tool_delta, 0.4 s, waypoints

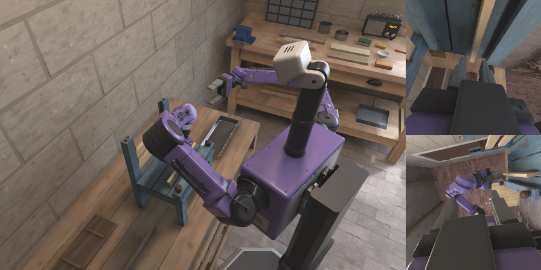R 36 786 1074, -64 0 -77, 0 100 0, 66. L -114 915 784, -21 86 -46, 91 0 -42, 28. Base. Camera 1196, 0 69 72, 100 0 0

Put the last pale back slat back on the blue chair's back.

R500500500 L524500539500500500500 B500500500
